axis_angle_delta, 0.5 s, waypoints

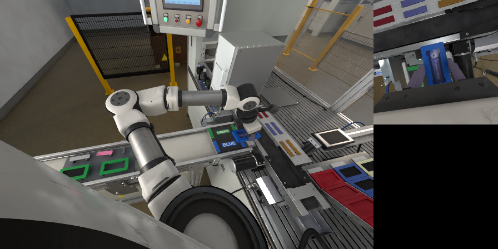R 656 -90 95, 22 -31 -92, -82 -57 0, 55. Base. Head 22 50. Camera 241 29 553, 60 24 -77, 38 -93 0

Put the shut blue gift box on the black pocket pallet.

position: -4.0 7.1 -3.6; rotation: 0.45 0.89 -0.04 0.3; gripper: 4.5
